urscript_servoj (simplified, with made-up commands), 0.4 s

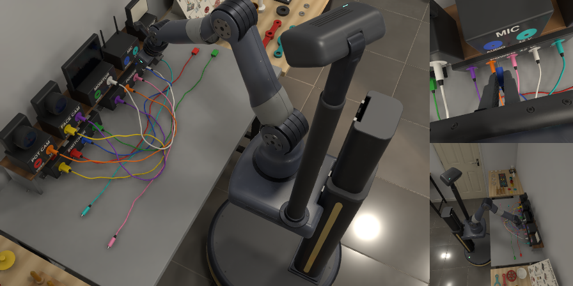R joints 11 38 84 12 29 -20, 633 -89 154, 50 0 -87, 0 -100 -1, 11. Torso joints 488. Base. Camera -123 783 1320, 26 -50 -83, -88 -47 0
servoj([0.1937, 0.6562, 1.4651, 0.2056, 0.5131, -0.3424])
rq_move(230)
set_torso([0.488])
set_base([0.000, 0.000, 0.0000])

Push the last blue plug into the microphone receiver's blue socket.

servoj([0.1857, 0.6947, 1.3976, 0.1928, 0.5429, -0.3313])
rq_move(255)
set_base([0.000, 0.000, -0.0001])
